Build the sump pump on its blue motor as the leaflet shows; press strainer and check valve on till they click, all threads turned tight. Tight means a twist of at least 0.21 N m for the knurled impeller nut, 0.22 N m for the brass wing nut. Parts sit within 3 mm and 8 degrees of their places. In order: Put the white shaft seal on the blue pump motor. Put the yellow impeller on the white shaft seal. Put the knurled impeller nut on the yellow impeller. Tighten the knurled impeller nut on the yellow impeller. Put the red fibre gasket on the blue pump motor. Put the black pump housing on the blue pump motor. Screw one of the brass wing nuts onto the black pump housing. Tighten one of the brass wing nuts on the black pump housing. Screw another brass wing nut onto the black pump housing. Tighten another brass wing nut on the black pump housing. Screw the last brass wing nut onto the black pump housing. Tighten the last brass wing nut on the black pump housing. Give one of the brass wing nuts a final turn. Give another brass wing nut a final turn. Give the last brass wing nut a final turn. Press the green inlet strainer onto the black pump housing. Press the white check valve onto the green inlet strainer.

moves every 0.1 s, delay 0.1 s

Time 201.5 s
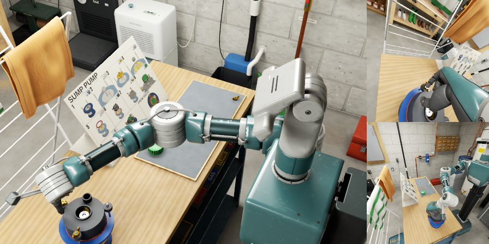C544 R409746431502600495461505592015t515525625i515566625m506544574r491540566l479539559e488695456

R504508509
R510501513i500501500e503498517
R515499511
R519499506
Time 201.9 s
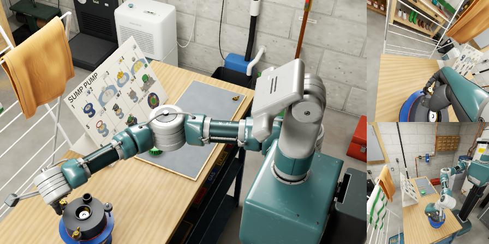C544 R410750434501600496461505592015t515525625i516567625m506544574r491540566l479539559e489696460

R520500499
R518501493
R514502488i498499500
R508498487
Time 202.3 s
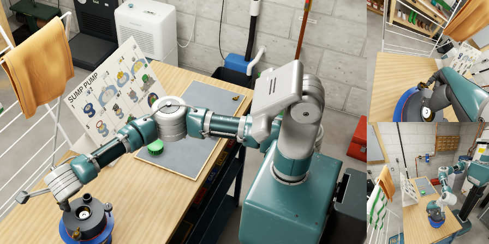C544 R416750434501600496461504592018t515525625i515572626m506544574r491540566l479539559e491696464

R504491489i500495499
R492488494i501494499
R475491498i501494499
R470500500
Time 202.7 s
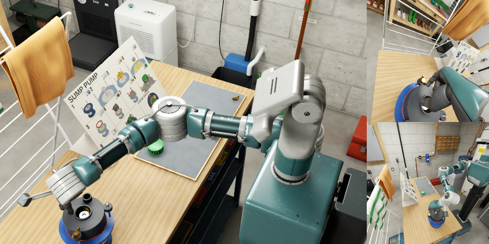C544 R416747431502600496461505592016t515525625i514570625m506544574r491540566l479539559e490695463

R481510500i500499500
R496512503i500501500
R504508509
R510502513
